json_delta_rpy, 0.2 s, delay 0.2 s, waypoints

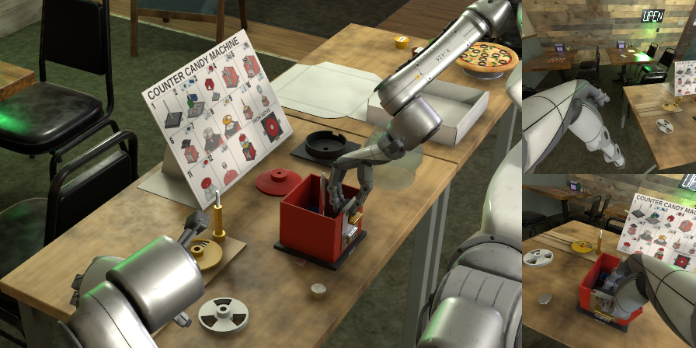R 486 -235 115, -3 37 -93, 100 1 -3, 15, tips 16 34 134, 25 65 135, 6 66 135, -11 66 131. L 443 449 392, 8 -54 -84, -99 -14 0, 104, tips 9 10 133, 25 -112 135, 6 -113 135, -11 -113 131. Base. Camera -109 1046 1092, 45 -71 -54, -85 -53 0

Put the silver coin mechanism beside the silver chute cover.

{"right": {"position": {"x": -0.8, "y": 0.4, "z": 0.0}, "rotation": {"roll": -0.1, "pitch": -0.2, "yaw": -0.5}, "grip": 0.17, "thumb": {"thumb_x": 0.0, "thumb_y": -1.0, "thumb_z": 0.0}, "index": {"index_x": 0.2, "index_y": 1.1, "index_z": 0.1}, "middle": {"middle_x": 0.0, "middle_y": 1.1, "middle_z": 0.0}, "ring": {"ring_x": 0.0, "ring_y": 1.2, "ring_z": 0.3}}, "left": {"position": {"x": 0.6, "y": 0.6, "z": -0.2}, "thumb": {"thumb_x": 0.0, "thumb_y": -0.1, "thumb_z": 0.0}, "middle": {"middle_x": 0.0, "middle_y": 0.1, "middle_z": 0.0}}, "base": {"forward": -0.2, "left": 0.5, "turn_left": 0.0}}
